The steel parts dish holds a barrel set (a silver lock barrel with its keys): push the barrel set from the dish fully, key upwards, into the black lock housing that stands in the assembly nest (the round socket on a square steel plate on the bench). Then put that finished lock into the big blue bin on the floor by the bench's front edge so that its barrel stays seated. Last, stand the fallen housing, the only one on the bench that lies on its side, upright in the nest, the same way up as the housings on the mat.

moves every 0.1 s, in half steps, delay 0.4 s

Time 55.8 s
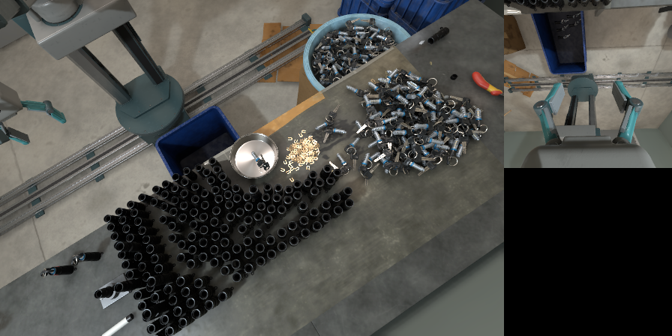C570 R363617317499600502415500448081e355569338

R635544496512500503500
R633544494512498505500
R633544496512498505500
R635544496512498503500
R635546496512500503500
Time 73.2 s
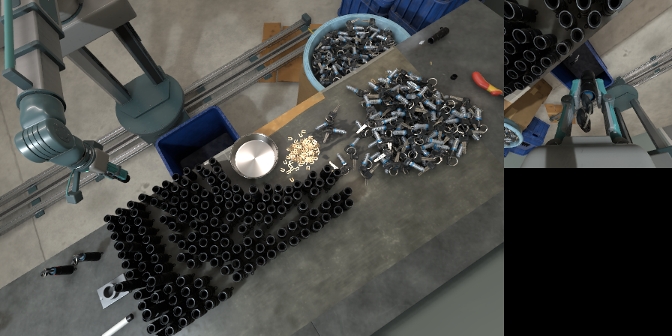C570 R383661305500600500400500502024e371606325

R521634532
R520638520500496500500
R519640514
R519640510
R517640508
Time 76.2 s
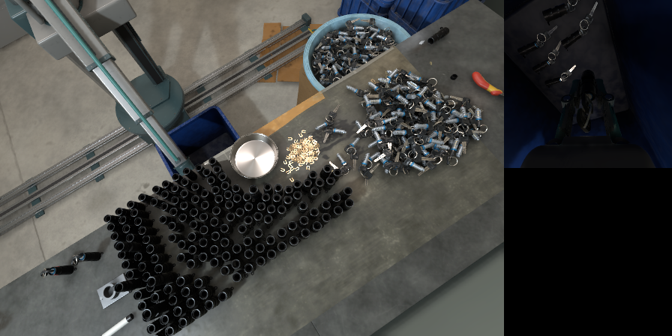C570 R400832328500600500402500481024e389755343

R500560500
hold
hold
hold
hold
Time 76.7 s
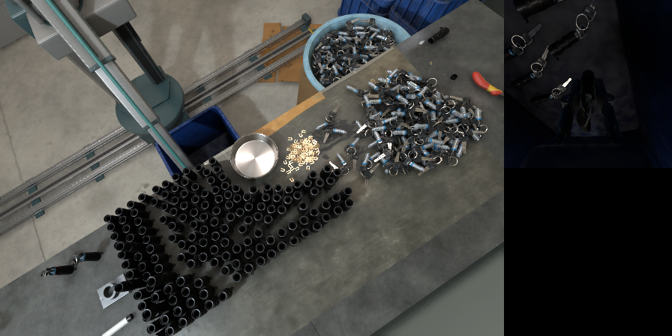C570 R400857328500600500402500481024e390780342

R500522500
R500544500
R500556500
R500552500
R500542500
R500532500
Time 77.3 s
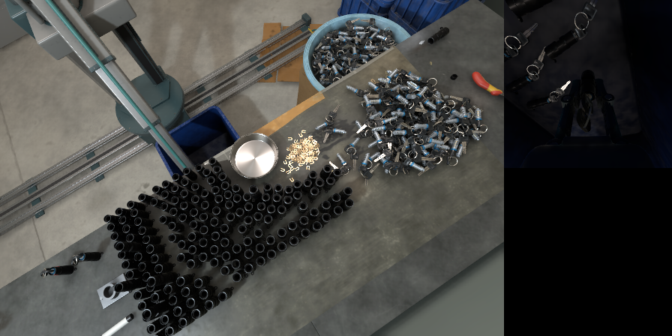C570 R400861328500600500402500481024e390784342

R500520500
hold
hold
R500506500500500500528
hold
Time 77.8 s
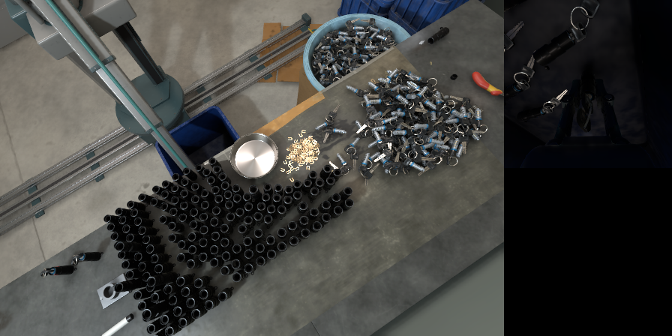C570 R400870328500600500402500481024e390794342

hold
hold
R500498500
hold
R500486500
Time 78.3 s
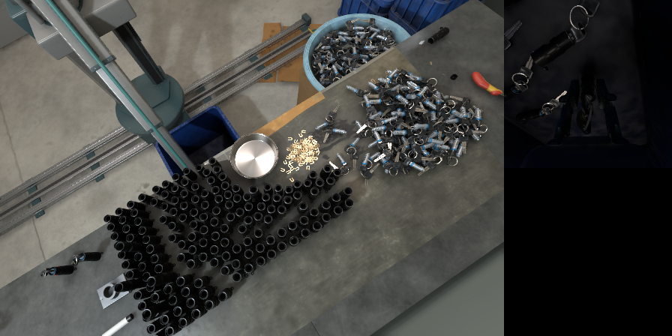C570 R400871328500600500402500481035e390795342

R500466500
R500436500
R500408500
R500388500
R500378502
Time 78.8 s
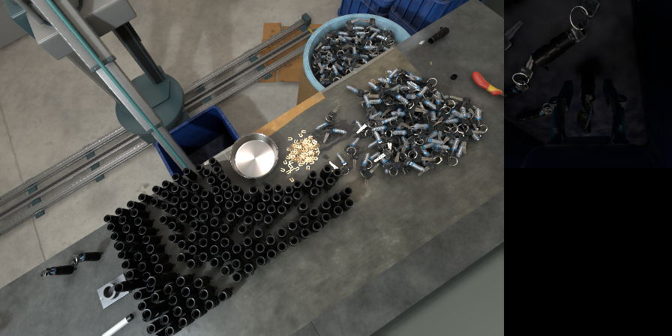C570 R400870328500600500402500480052e390795342

R500384500
R500402502
R500432500
R500462500
hold
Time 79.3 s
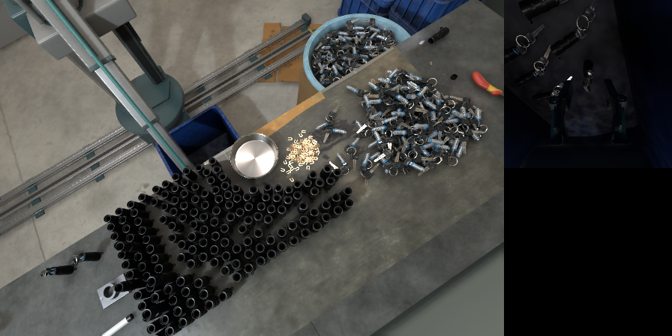C570 R400850328500600500402500480052e390777342

hold
hold
R500474500
R500446500
R502406502
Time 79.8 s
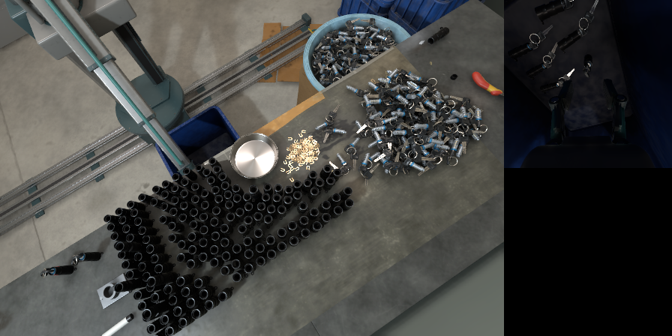C570 R400839329500600500402500481052e389764343

R504380504502502500500
R511366511506504499500
R520362518509506495500
R529364527513508493500
R535364532513512493500
R539364534515512491500
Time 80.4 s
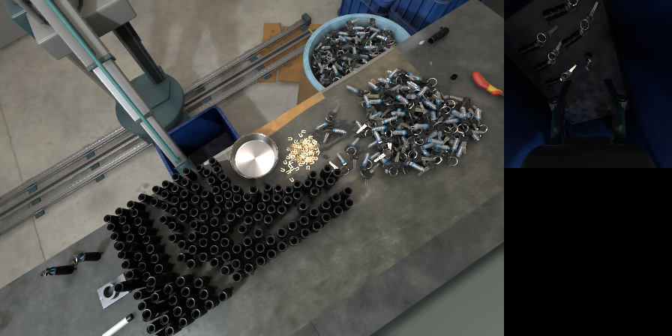C570 R400826329500600500402500481052e389752344

R540366536517514492500
R540366538517514490500
R542368539517514490500
R544368539517514490500
R546368539519514490500
